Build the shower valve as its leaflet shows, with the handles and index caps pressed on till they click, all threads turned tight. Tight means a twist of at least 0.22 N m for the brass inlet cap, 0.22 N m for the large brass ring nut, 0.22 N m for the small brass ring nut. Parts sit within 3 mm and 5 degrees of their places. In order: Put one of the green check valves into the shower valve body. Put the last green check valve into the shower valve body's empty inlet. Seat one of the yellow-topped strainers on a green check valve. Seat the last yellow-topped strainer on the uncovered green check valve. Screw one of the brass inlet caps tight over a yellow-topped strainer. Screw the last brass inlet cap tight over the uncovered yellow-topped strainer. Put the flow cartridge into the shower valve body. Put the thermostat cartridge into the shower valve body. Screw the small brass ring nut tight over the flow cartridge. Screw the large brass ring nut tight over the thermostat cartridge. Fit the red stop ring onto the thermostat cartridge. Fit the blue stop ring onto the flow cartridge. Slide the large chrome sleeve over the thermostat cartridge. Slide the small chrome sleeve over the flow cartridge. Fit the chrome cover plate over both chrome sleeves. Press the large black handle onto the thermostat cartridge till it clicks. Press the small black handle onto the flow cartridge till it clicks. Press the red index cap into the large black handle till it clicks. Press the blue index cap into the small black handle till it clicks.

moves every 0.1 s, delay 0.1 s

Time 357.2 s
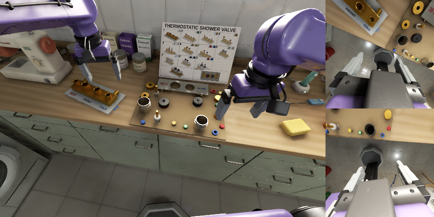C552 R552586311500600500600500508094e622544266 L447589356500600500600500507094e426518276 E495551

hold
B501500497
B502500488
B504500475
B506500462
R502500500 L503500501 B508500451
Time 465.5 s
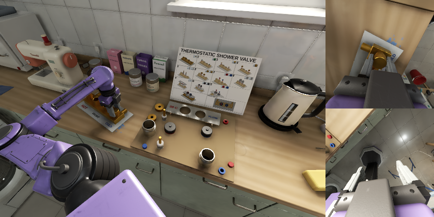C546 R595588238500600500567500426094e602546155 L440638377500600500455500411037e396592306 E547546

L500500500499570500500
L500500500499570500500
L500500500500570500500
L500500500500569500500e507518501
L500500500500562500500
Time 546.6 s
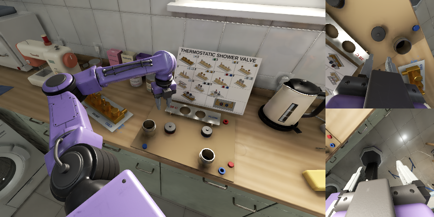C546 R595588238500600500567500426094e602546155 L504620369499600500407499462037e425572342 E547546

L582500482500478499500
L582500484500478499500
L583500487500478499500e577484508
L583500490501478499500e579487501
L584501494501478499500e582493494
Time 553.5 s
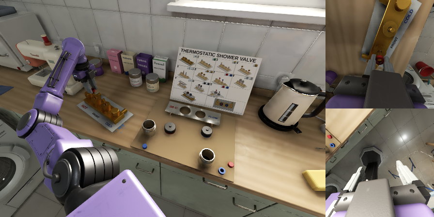C546 R595588238500600500567500426094e602546155 L409621400500600500458500409024e404592321 E547546

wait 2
L499501500
L499503500
L499507500
L500510500
L500512500
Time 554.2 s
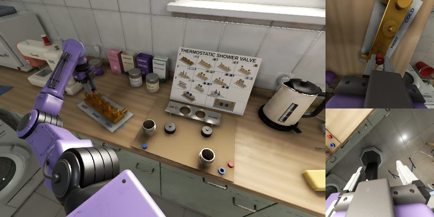C546 R595588238500600500568500426094e602546155 L408622400500600500458500409024e404593320 E547546

L500512500e502509499
L500512500
L500513500
L500513500
L500513500
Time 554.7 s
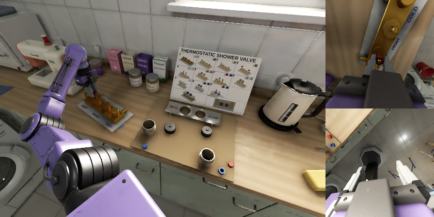C546 R595588238500600500568500426094e602546155 L408628400500600500458500409024e405596320 E547546

L500512500
L500511500
L500508500
hold
hold
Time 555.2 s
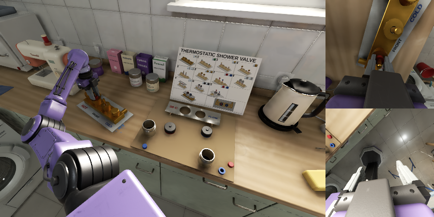C546 R595588238500600500567500426094e602546155 L408632400500600500458500409024e405597319 E547546

hold
hold
L500500500500500500511
hold
hold
hold
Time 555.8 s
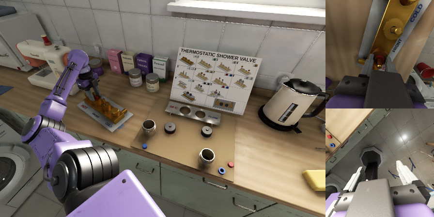C546 R595588238500600500567500426094e602546155 L408632400500600500458500409035e405598319 E547546

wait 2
L500490499
L500479499
L500468500
L501464500
L505472498
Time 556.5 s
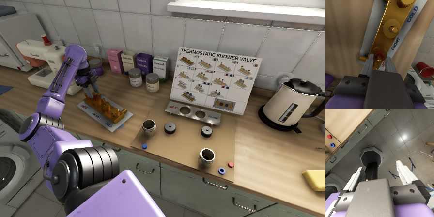C546 R595588238500600500567500426094e602546155 L408625400500600500458500409035e404595319 E547546

L511485494
L522495487500499500500
L534499479
L549500471500498500500e491504484
L560500464499497500500e491501485
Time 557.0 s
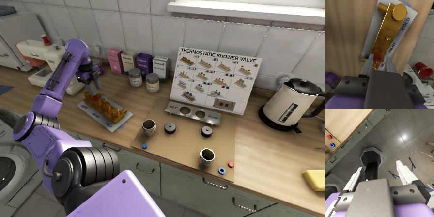C546 R595588238500600500568500426094e602546155 L416620395500600501459501409035e403593318 E547546

L568500460499497500500e492498488
L571500458499497500500e493494491
L572501457499497499500e496491497
L572500457499497499500e499490503
L572501457499497499500
